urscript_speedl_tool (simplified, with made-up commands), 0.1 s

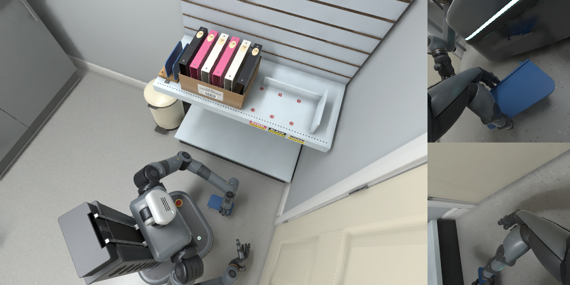R 175 1624 53, 8 17 98, 58 80 -19, 96, tips 17 -13 122, 29 106 123, 6 107 125, -18 107 121. L 71 1689 294, 4 100 -1, 35 -1 94, 86, tips 17 3 124, 28 -99 125, 6 -100 124, -17 -98 121. Base. Camera 1752, 0 91 41, 100 0 0

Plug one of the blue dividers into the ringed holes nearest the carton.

right: speedl(in_tool([0.000, 0.000, 0.000, 0.00, 0.00, 0.00]), a=5)
right: rq_move(0)
right: set_thumb([0.000, 0.000, 0.000])
right: set_index([0.000, 0.000, 0.000])
right: set_middle([0.000, 0.000, 0.000])
right: set_ring([0.000, 0.000, 0.000])
left: speedl(in_tool([-0.016, 0.055, -0.039, -0.03, 0.00, -0.68]), a=5)
left: rq_move(66)
left: set_thumb([0.000, 0.000, 0.000])
left: set_index([0.000, 0.000, 0.000])
left: set_middle([0.000, 0.000, 0.000])
left: set_ring([0.000, 0.000, 0.000])
set_base([0.000, 0.000, 0.00])
